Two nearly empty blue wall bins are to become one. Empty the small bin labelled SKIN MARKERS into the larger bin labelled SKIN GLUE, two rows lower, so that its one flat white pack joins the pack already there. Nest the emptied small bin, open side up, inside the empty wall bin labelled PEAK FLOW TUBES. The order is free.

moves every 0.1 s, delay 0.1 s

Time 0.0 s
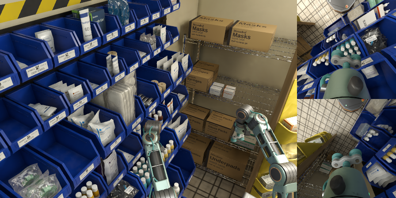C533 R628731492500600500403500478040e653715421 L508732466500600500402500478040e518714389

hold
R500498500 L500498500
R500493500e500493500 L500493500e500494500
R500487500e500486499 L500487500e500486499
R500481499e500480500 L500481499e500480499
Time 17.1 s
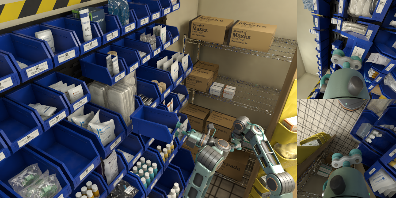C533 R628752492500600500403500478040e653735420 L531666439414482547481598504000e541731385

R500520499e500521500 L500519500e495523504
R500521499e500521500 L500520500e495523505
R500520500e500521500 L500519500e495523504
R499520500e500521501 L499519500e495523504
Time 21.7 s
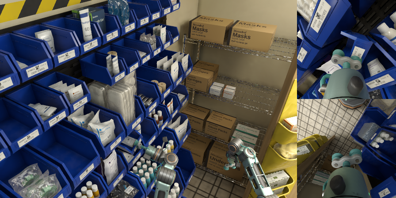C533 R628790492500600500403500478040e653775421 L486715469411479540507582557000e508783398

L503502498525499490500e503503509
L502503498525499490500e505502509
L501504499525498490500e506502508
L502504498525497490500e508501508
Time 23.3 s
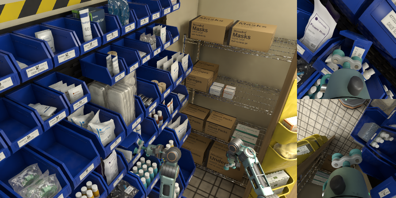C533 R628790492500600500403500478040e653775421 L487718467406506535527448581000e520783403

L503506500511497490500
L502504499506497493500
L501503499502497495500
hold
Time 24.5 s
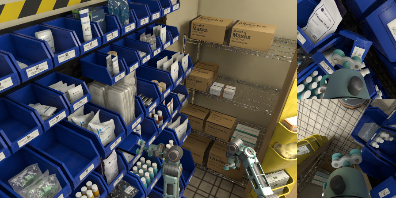C533 R628791492500600500403500478040e653775421 L491717465407512535523446581000e526781402

L517496481478497505500
L520495478476497506500
L523494477475498507500
L524494478475499507500
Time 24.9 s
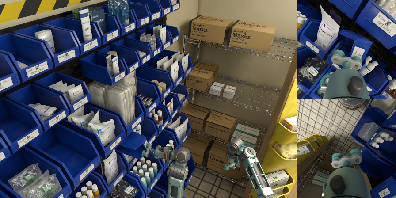C533 R628790492500600500403500478040e653775421 L500714456406513531529483594000e528778398

L526493479476501508500
L528493481476503508500
L528492482476504509500
L528492483477504510500
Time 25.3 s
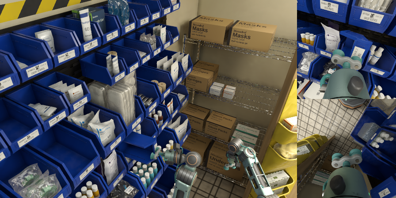C533 R628791492500600500403500478040e653775421 L511711449407513535537515592000e532775394

L527492483477504512500
L525492484477504513500e501499498
L522491485477503514500e502499497
L520491486478502515500e507497493
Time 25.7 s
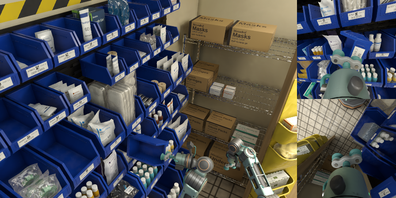C533 R628790492500600500403500478040e653774421 L522707442410511541541551576000e534774392

L519489485478501517500e509496489
L518487484479501520500e506495489
L513486484481500522500e502495489
L510486484482499523500e500495489
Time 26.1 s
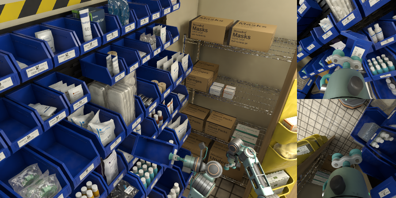C533 R628791492500600500403500478040e653775421 L530702435410499544524584549000e538771387

L507484481482498523500
L505482478482497523500
L500480474484496524500
L495480471485495524500
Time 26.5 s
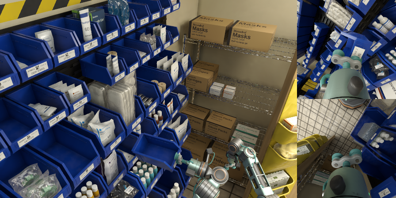C533 R628791492500600500403500478040e653775421 L531695425412484545495597524000e538769381

L492481470487495522500
L492484472490495519500
L493487477494496515500
L494491485496498511500
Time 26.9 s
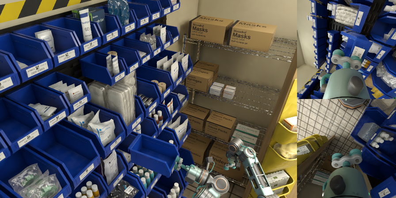C533 R628790492500600500403500478040e653775421 L528689415414473543473596508000e533766376

L496495492498499508500
hold
hold
hold
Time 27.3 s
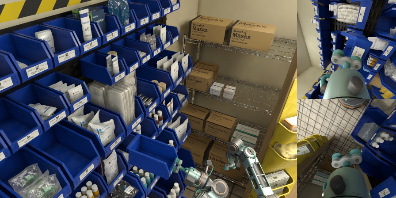C533 R628791492500600500403500478040e653775421 L528688413415471544471595505000e532766375

hold
R499499499 L499497500
R499495500e500495500 L499493500e501495498
R500488500e500489500 L500487499502501504500e500488499
